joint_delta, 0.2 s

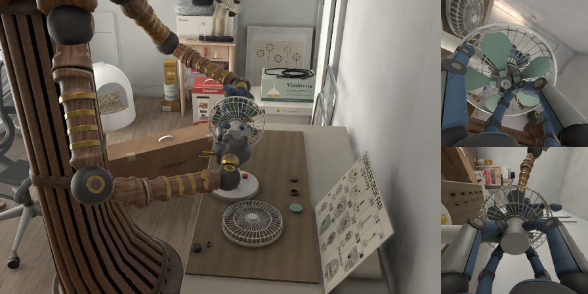R joints 78 38 -112 97 130 -57 -55, 525 -7 1057, 0 100 0, 71 0 71, 50, tips 0 -33 178, 35 1 177, -1 36 177, -35 0 177. L joints 80 48 -114 96 143 -61 146, 520 91 1082, -2 -100 2, 95 -1 31, 5, tips 0 12 177, 115 0 177, -2 -13 177, -116 0 177. Torso joints 534. Base. Camera 624 -1470 1886, -9 85 -52, 99 10 0

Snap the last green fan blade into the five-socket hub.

R488496499503497514502485t500533480i454498470m500456473r545500471 L492498498504500509501495t500474482i500500500m501537472r500500500 T499 B500500500
